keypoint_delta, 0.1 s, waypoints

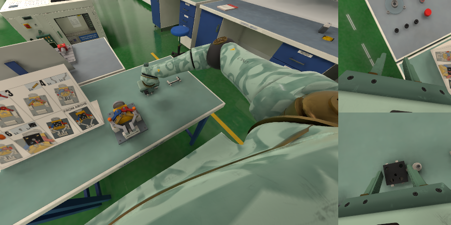R -134 503 513, -24 86 46, 89 0 46, 63. L -622 297 -197, -45 89 6, 11 -1 99, 44. Base. Camera 527, 0 83 55, 100 0 0

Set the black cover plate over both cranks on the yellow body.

R501500500535500519464500482 L500500500500500501500499501 B500500500
